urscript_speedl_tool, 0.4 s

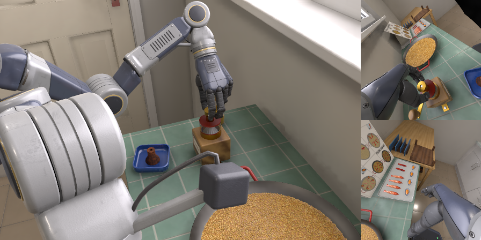R -25 354 94, 25 95 19, 1 19 -98, 96, tips 15 -12 123, 21 106 124, 4 106 125, -13 107 122, -28 104 102. L 37 482 703, -1 100 0, -33 0 94, 32, tips 19 -24 124, 23 -71 125, 6 -71 125, -10 -42 59, -22 -40 54. Base. Camera 633, -5 58 81, 100 8 0

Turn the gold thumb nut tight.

speedl(in_tool([-0.001, 0.000, -0.001, 0.00, 0.00, 0.00]), a=5) # right
rq_move(0) # right
set_thumb([0.000, 0.000, 0.000]) # right
set_index([0.000, 0.000, 0.000]) # right
set_middle([0.000, 0.000, 0.000]) # right
set_ring([0.000, 0.000, 0.000]) # right
set_little([0.000, 0.000, 0.000]) # right
speedl(in_tool([0.003, -0.004, -0.001, 0.02, 0.00, -1.91]), a=5) # left
rq_move(163) # left
set_thumb([-0.004, 0.002, 0.001]) # left
set_index([0.000, 0.000, 0.000]) # left
set_middle([0.000, 0.000, 0.000]) # left
set_ring([0.000, 0.001, 0.004]) # left
set_little([-0.001, 0.000, 0.003]) # left
set_base([0.000, 0.000, 0.000])
